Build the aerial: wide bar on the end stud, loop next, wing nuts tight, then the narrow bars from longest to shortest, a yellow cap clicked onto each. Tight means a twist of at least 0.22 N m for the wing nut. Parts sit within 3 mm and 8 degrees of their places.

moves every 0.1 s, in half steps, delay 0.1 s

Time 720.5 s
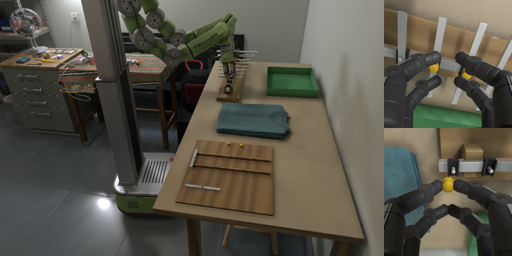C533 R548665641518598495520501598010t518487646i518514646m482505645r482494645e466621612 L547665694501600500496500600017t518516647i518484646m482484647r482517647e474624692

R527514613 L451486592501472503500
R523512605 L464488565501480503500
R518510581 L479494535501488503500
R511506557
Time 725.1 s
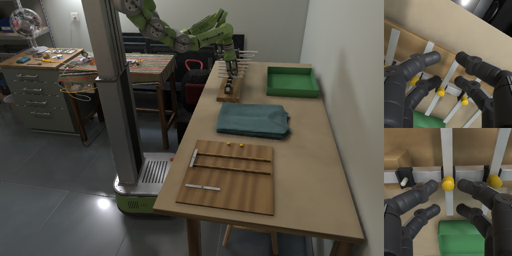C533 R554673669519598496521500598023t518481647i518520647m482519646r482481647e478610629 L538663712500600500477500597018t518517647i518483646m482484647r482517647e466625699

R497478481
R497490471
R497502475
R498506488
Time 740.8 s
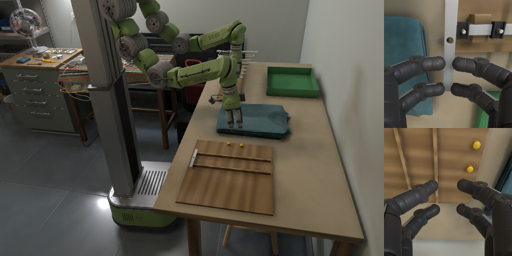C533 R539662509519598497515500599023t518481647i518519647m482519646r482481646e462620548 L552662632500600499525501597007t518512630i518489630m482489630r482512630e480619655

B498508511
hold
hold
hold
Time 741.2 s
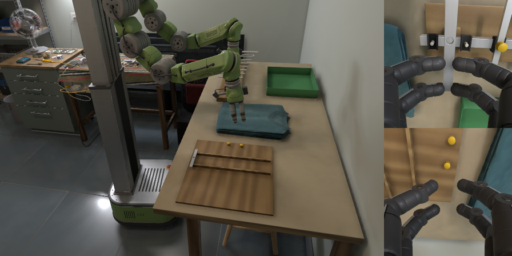C533 R543662523519598498509500600023t518481647i518519647m482519646r482481646e464620556 L550662646500600499519501598007t518512630i518489630m482489630r482512630e477619663

hold
hold
hold
hold
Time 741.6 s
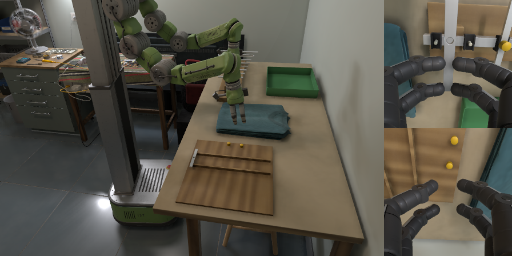C533 R543662521519598498509500600023t518481647i518519647m482519646r482481646e464620555 L550662645500600500519500598007t518512630i518489630m482489630r482512630e477619662

hold
hold
hold
R506526500
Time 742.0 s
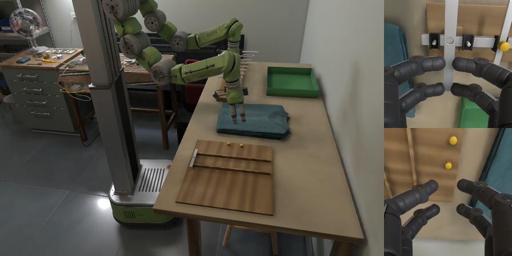C533 R543662522519598498509500600023t518481647i518519647m482519646r482481646e464620555 L550662645500600500519500598007t518512630i518489630m482489630r482512630e477619662

R516556502
R527592503
R534610501
R530614502
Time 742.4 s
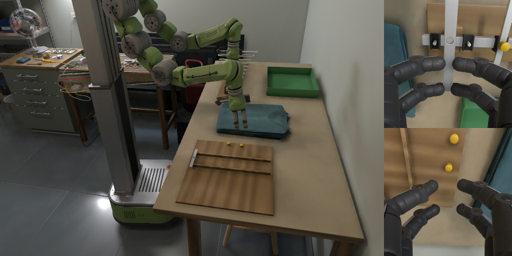C533 R547673522519598499509500600023t518481647i518519647m482519646r482481646e465621555 L550662645500600500519500598007t518512630i518489630m482489630r482512630e477619662

R521598502499498497500
R509572504
R501544503499500497500
R497520501
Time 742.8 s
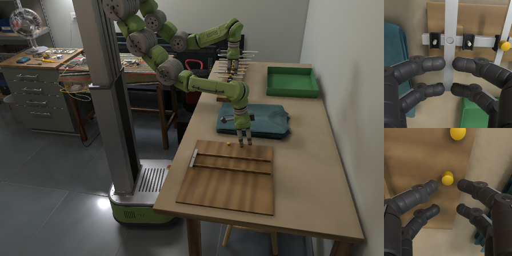C533 R552694522518598499508500600023t518481647i518519647m482519646r482481646e470619554 L551662645500600500519500598007t518512630i518489630m482489630r482512630e477619662

hold
hold
hold
Rt500503500i500497500m500498500r500502500 L506520518
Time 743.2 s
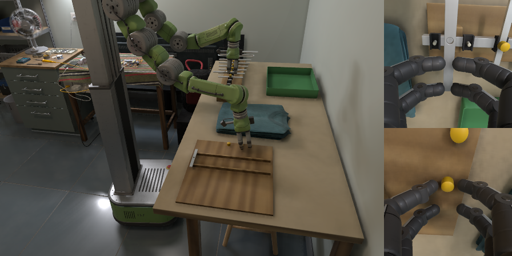C533 R552696522519598499509500600023t518481647i518519646m482519646r482481646e470619554 L550662645500600500519500598007t518512630i518489630m482489630r482512630e477619662

Rt500505500i500495500m500495500r500505500 L514540534
L515550541
Rt500505500i500495500m500495500r500505500 L515542537501498498500m500508495r500492496
Rt500505500i500495500m500495500r500505500 L508526523
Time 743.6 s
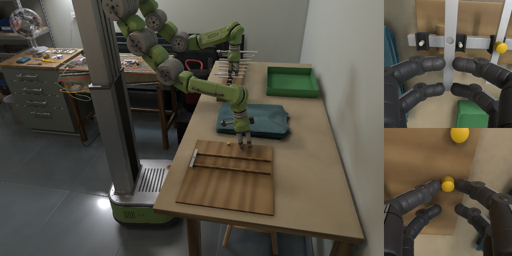C533 R552696521519598499509500600015t518485647i518516647m482516646r482484646e470619554 L553669650500600500519500598007t518512630i518489630m482489630r482512630e478620664

Rt500501500i500500499m500495500r500505500
Rt500500499i500500499m500495500r500505500 L499496502
R497496503m500495500r500505500 L498494499
R497472503m500495500r500505500
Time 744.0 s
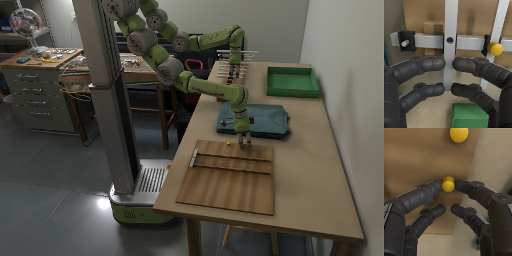C533 R552696522519598498509500600014t518486647i518516647m482510647r482489647e470619554 L554672653500600500519500598007t518512630i518489630m482489630r482512630e478621665

R497446512i500501500m500495500r500505500
R499436549500502500500t500503499i500497499m500497498r500503498 L497498503
R495444591500504500500t500506498i500491497m500493496r500507496
R494450619500504500500t500510496i500485495m500487493r500513493
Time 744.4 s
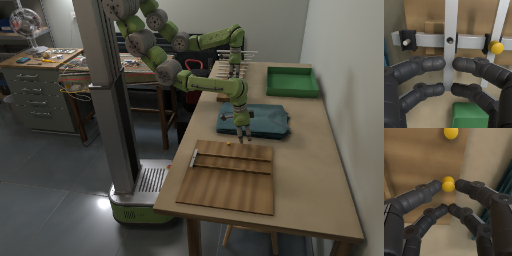C533 R552688525519598498509500600015t518486646i518516646m482507647r482493647e468621556 L554672653500600500519500598007t518512630i518489630m482489630r482512630e478621665

R494456630500504500500t500509497m500488494r500512494
R495458632502504501500i500488496
R493460631502504501500
R494458630502504501500
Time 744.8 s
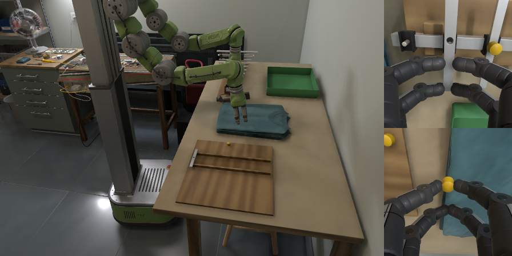C533 R550679550520598497512500599011t518487646i518514646m482505645r482494645e462625567 L554672653501600500519500598007t518512630i518489630m482489630r482512630e478620665

R493458631502504501500i500488495
R493458631502504501500
R492460629500504500500
R493460627500504500500
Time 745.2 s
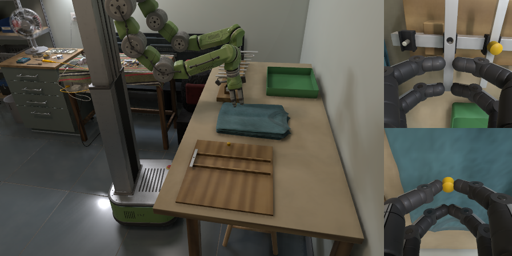C533 R549671577519598497515500599011t518487646i518514646m482505645r482494645e461625576 L554672653501600500519500598007t518512630i518489630m482489630r482512630e478620665

R494462619502504501500
R495470595
R496478568502502501500
R497486533
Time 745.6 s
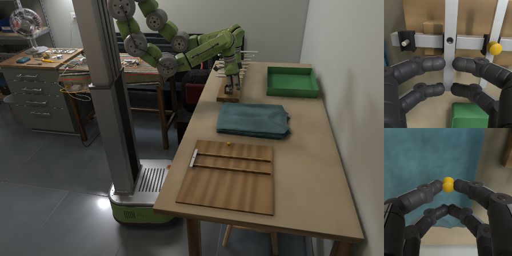C533 R548664601519598496518500598011t518487646i518514646m482505645r482494645e464622585 L554672653501600500519500598007t518512630i518489630m482489630r482512630e478620665

R496494509
hold
hold
R498498499
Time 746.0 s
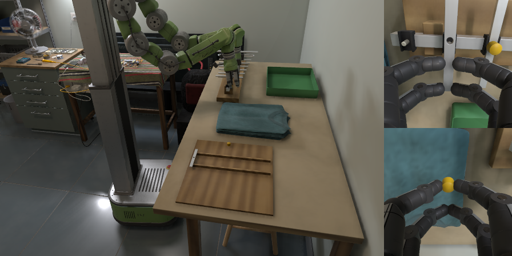C533 R548662605519598497519500598011t518487646i518514646m482505645r482494645e464622587 L554672653501600500519500598007t518512630i518489630m482489630r482512630e478621665

hold
L503504499
L514512497500502500500
L518518494i500505498
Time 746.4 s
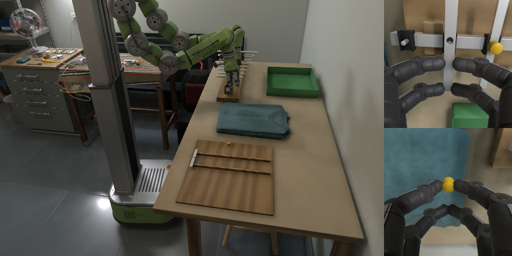C533 R548662605519598497519500598011t518487646i518514646m482505645r482494645e464622587 L554672653501600500519500598007t518512630i518489630m482489630r482512630e478620665

L510522496500502500500
L503520499
L498518499
L497514501
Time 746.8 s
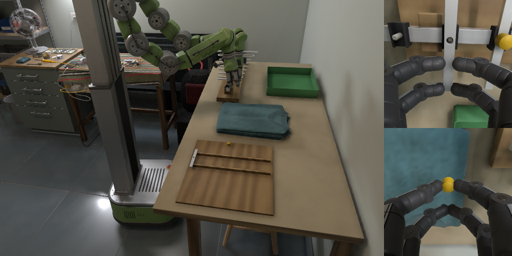C533 R548662605519598497519500598011t518487646i518514646m482505645r482494645e464622587 L557677653500600500520500598007t518512630i518489630m482489630r482512630e481619665

L497510501i500506497
L497506501
L497502501
hold
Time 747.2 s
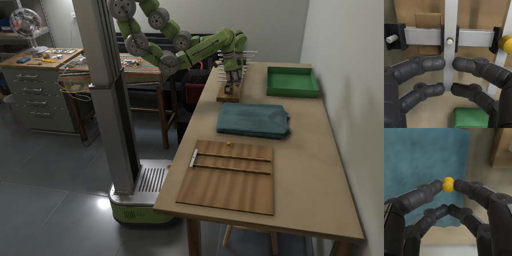C533 R548662605519598497519500598011t518487646i518514646m482505645r482494645e464622587 L557680653500600500520500598007t518512630i518489630m482489630r482512630e481619665

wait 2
Lt500498499i500503499m500504498r500496498
L497496501t500499500i500501500m500501500r500499500
Lt500501500i500499500m500499500r500501500
L498490499t500502500i500498500m500498500r500502500
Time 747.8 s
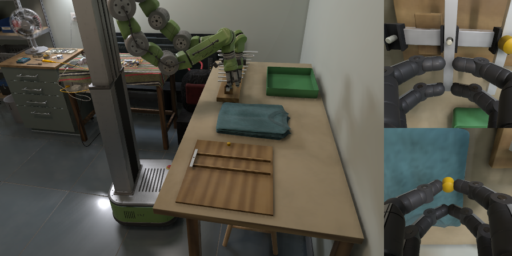C533 R548662605519598497519500598011t518487646i518514646m482505645r482494645e464622587 L557680653500600500520500598007t518512630i518489630m482489630r482512631e481619665

L498472499t500504500i500497500m500497500r500503500
R498500504 L493454506500504500500t500505500i500494500m500494500r500506500
R499502523 L476450538500522500500
R501504550500502500500 L459458572500540500500t500503501
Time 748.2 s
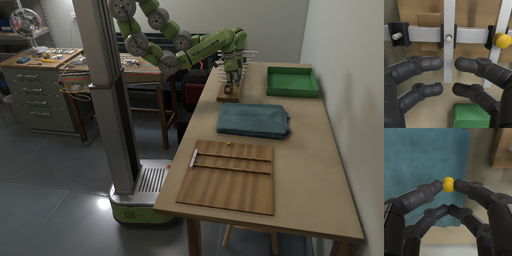C533 R548662605519598497519500598011t518487646i518514646m482505645r482494645e464622587 L557675653501600500521500598013t518515630i518486631m482486630r482514631e480619665

R504508584 L447470597499552502500i500498500
R504512610 L443476606501558503500
R505514623 L439480609501560503500
R507514624501502498500 L439480609501560503500
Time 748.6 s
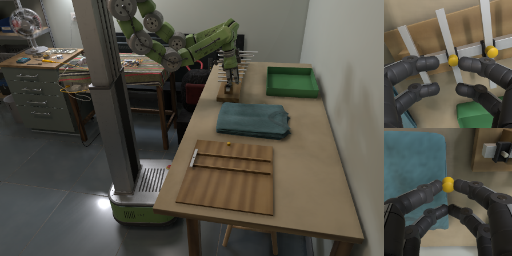C533 R549664621518598496519500598011t518487646i518514646m482505645r482494645e468619594 L548668671501600499552500585020t518518631i518482631m482482630r482518631e472623672

R507512620 L442482604501558503500
R505510613503502499500 L446482594501556503500
R502508590 L456486575501544503500
R501506561 L470488552502530501500
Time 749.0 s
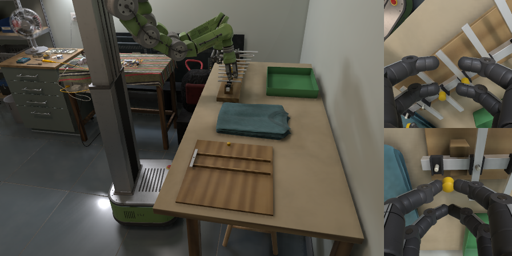C533 R551668646518598495521501598011t518487646i518514646m482505645r482494645e474611607 L536664692500600499582500558020t518518631i518482631m482482630r482518631e463624679

R500502530 L482494527502516501500
hold
hold
L499498497502500501500
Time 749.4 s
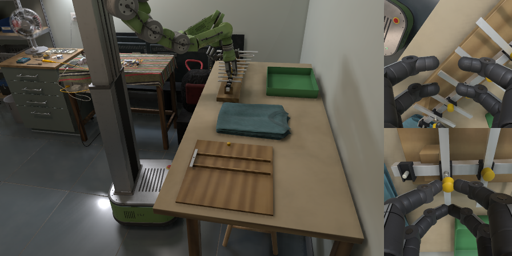C533 R552669655519598496521500598011t518487646i518514646m482505645r482494645e477606612 L532663700500600499589500545020t518518631i518482631m482482630r482518631e461623681

hold
hold
R495510496
R492518492
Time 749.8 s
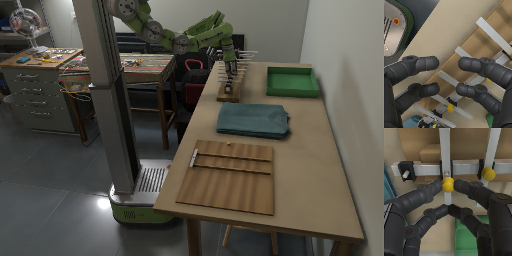C533 R552669655519598497521499598011t518487646i518514646m482505645r482494645e476606612 L532663700500600500589500545020t518518631i518482631m482482630r482518631e461623681

R492516492
R497504497
hold
hold
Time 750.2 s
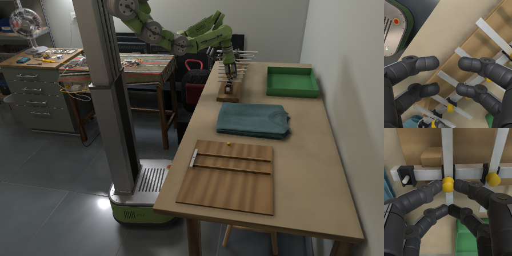C533 R551672654519598496521500598011t518487646i518514646m482505645r482494645e476608611 L532663700500600500589500545020t518518631i518482631m482482630r482518631e461623681

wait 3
R497496497
hold
R497498497
hold
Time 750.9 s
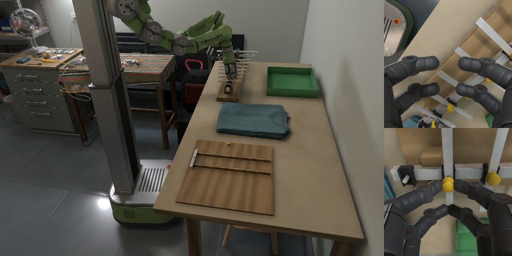C533 R551671654519598497521499598011t518487646i518514646m482505645r482494645e476608611 L532663700500600500589500545020t518518631i518482631m482482630r482518631e461623681

hold
Rt500512495i500485494m500485493r500515493
R496502498t500513494m500484492r500516492
R496506498i500484493
R497510497
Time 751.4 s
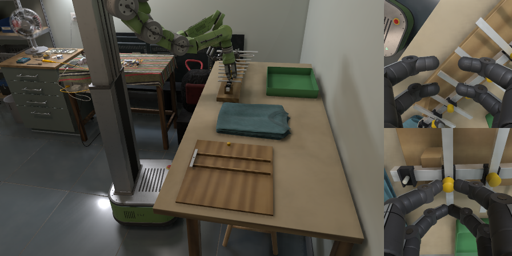C533 R551672654519598496521499598011t518488646i518514646m482505645r482494645e476608611 L532663700500600500589500545020t518518631i518482631m482482630r482518631e461623681

R499506497t500508497i500489496m500489495r500511495
Rt500505498i500493498m500494497r500506497
hold
hold
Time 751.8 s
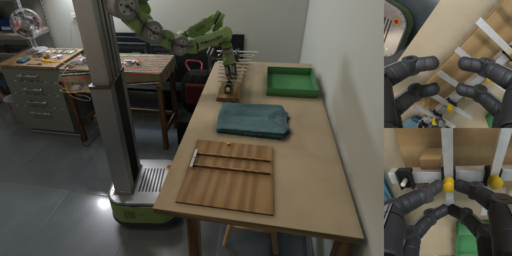C533 R551673654519598496521499598011t518488646i518515646m482506646r482494646e476608611 L532663700500600500589500545020t518518631i518482631m482482630r482518631e461623681

Rt500503499i500496499m500496499r500504499
Rt500500501i500499500m500499500r500501500
R496500498t500499500i500501500m500501500r500499500
Rt500498500m500501500r500499500
